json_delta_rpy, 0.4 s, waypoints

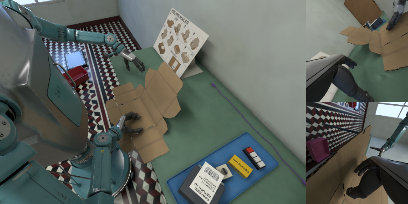R 355 -78 819, 86 -8 -50, 8 100 -1, 50, tips 15 14 125, 21 79 126, 4 79 125. L 465 283 854, 21 -22 -95, -58 76 -30, 96, tips 18 11 123, 21 -105 124, 4 -106 125. Base. Camera 293 -442 1467, 22 56 -79, 92 -39 -2

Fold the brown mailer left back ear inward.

{"right": {"position": {"x": 3.7, "y": 2.3, "z": 9.1}, "rotation": {"roll": 0.1, "pitch": 15.0, "yaw": 2.3}, "grip": 0.56, "thumb": {"thumb_x": 0.1, "thumb_y": -0.1, "thumb_z": 0.0}, "index": {"index_x": 3.6, "index_y": 5.8, "index_z": 0.6}, "middle": {"middle_x": 0.0, "middle_y": 0.1, "middle_z": 0.0}}, "left": {"position": {"x": -1.0, "y": -25.2, "z": -6.5}, "rotation": {"roll": -1.5, "pitch": 8.7, "yaw": -3.8}, "grip": 0.69, "thumb": {"thumb_x": -2.8, "thumb_y": -20.1, "thumb_z": 1.4}, "index": {"index_x": -0.1, "index_y": 18.2, "index_z": 1.6}, "middle": {"middle_x": 0.0, "middle_y": 20.1, "middle_z": 0.1}}, "base": {"forward": -0.1, "left": -0.2, "turn_left": 0.0}}
